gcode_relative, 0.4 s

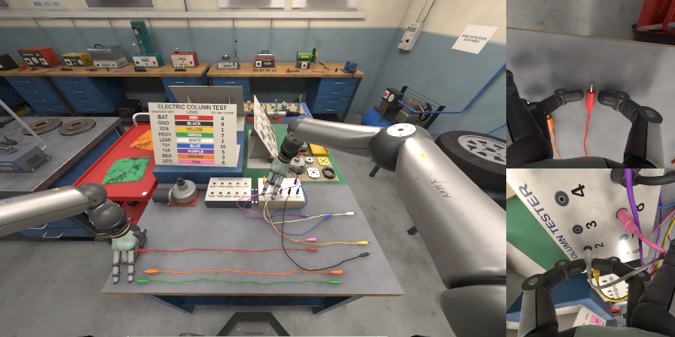R 671 -88 87, 2 28 -96, -96 26 5, 6, tips 0 -15 128, 23 104 128, 0 8 130, -23 101 130. L 382 438 1, -10 -1 -100, 100 1 -10, 18, tips 0 19 128, 23 -103 129, 0 -17 130, -23 -100 131. Base. Head 0 44. Camera 136 2 687, 72 0 -70, 0 -100 0

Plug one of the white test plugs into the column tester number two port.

T1 G91 G1 X-0.4 Y-0.6 Z-10.2 A0.0 B0.0 C0.0 S0.0
T2 G91 G1 X-0.2 Y-0.5 Z0.1 A0.0 B0.0 C0.0 S18.0
